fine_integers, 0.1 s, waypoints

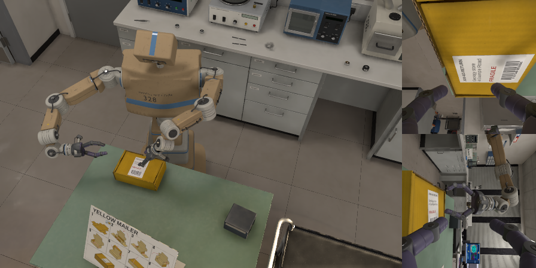R 414 -272 1050, -6 100 -4, 4 4 100, 56, tips 0 -37 146, 0 36 147. L 418 -84 980, -21 -54 -82, 95 -31 -4, 58, tips 0 38 146, 0 -37 146. Base. Camera 1434 192 2506, -61 1 -79, 0 100 1
41375,-27199,105026,120,-22181,-21233,5601,0,-3672,14580,0,3589,14653,41756,-8358,97997,21955,16103,-7300,5814,0,3796,14594,0,-3678,14634,0,0,0

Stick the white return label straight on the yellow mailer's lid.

41441,-27062,104955,258,-22124,-21259,5575,0,-3682,14577,0,3599,14646,43559,-8430,97860,21836,15661,-6646,5823,0,3806,14562,0,-3694,14631,-5,-1,2
